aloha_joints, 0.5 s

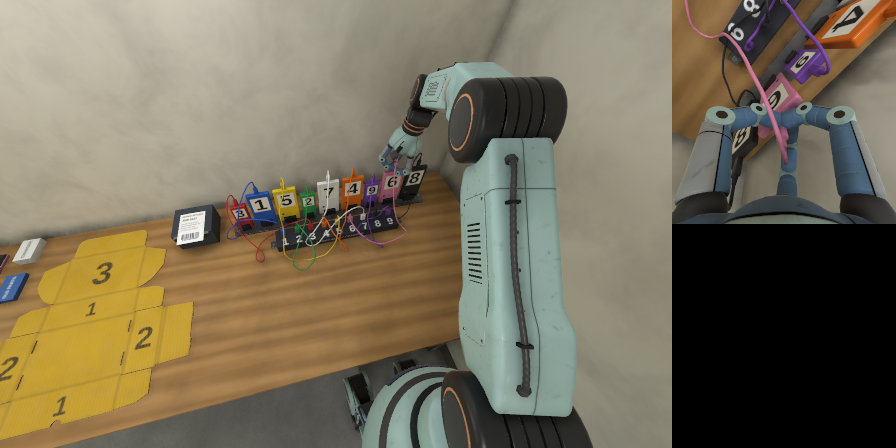R joints 16 44 67 14 62 -36, 598 -134 939, 5 17 -98, 97 22 9, 0, tips 0 -10 130, 6 0 129, 0 8 130. Torso joints 270. Base. Camera 42 193 1509, 56 -14 -81, -24 -97 0
[0.286, 0.763, 1.167, 0.243, 1.086, -0.629, 0.00, 0.000, -0.010, 0.130, 0.006, 0.000, 0.129, 0.000, 0.008, 0.130, 0.270, 0.000, 0.000, 0.000]

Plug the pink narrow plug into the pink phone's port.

[0.274, 0.756, 1.196, 0.213, 1.038, -0.620, 0.02, 0.000, -0.003, 0.126, -0.003, -0.002, 0.122, 0.005, -0.003, 0.122, 0.270, 0.000, 0.000, 0.000]
